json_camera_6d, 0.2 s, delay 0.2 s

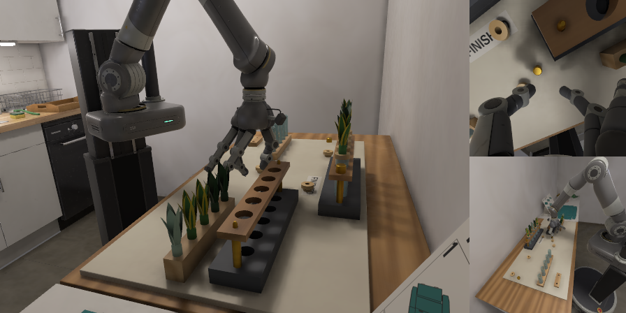R 53 24 889, 2 96 28, -79 18 -58, 46, tips 0 -36 176, 30 125 157, 0 33 178, -30 125 157. Camera 380, -5 -95 -30
{"arm": {"position": [0.053, 0.024, 0.889], "rotation": [0.613, 0.212, -0.762, -0.790, 0.184, -0.585], "gripper": 0.046, "thumb": [0.000, -0.036, 0.176], "index": [0.030, 0.125, 0.157], "middle": [0.000, 0.033, 0.178], "ring": [-0.030, 0.125, 0.157]}}

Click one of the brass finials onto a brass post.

{"arm": {"position": [0.086, 0.026, 0.884], "rotation": [0.612, 0.210, -0.762, -0.790, 0.185, -0.584], "gripper": 0.046, "thumb": [0.000, -0.035, 0.176], "index": [0.030, 0.125, 0.157], "middle": [0.000, 0.033, 0.177], "ring": [-0.030, 0.125, 0.157]}}
